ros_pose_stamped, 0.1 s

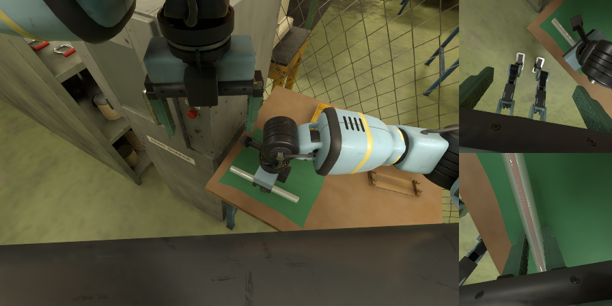R 397 -118 31, -1 -1 -100, 85 -52 0, 20. L 365 17 326, 0 0 -100, 0 -100 0, 110. Base. Camera 158 -3 555, 56 -3 -83, -5 -100 0
right_pose: {position: {x: 0.3969, y: -0.1180, z: 0.0309}, orientation: {x: 0.873, y: 0.487, z: -0.005, w: 0.002}}
right_gripper: {position: 0.0198}
left_pose: {position: {x: 0.3650, y: 0.0171, z: 0.3262}, orientation: {x: 1.000, y: 0.001, z: 0.000, w: 0.001}}
left_gripper: {position: 0.1100}
base: {forward: 0.0000, left: 0.0000, turn_left: 0.000}

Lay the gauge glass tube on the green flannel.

right_pose: {position: {x: 0.3974, y: -0.1184, z: 0.0229}, orientation: {x: 0.873, y: 0.488, z: -0.003, w: 0.002}}
right_gripper: {position: 0.0120}
left_pose: {position: {x: 0.3649, y: 0.0171, z: 0.3263}, orientation: {x: 1.000, y: 0.001, z: 0.000, w: 0.001}}
